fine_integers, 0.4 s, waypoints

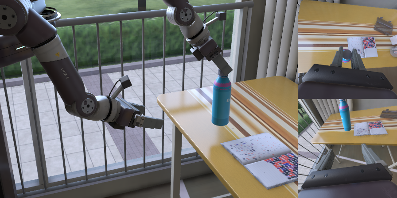R 392 292 153, 25 86 -44, 96 -28 1, 86. L 474 548 243, 42 48 -77, 76 -64 1, 28. Camera 1047 -470 720, -58 68 -45, 76 65 0
39193,29160,15266,-17797,-13468,-11180,8606,47410,54836,24275,-24642,-11495,-8930,2803

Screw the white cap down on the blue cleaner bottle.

39196,29101,15285,-17687,-13373,-11217,8606,48438,57985,23453,-25360,-10353,-9220,38
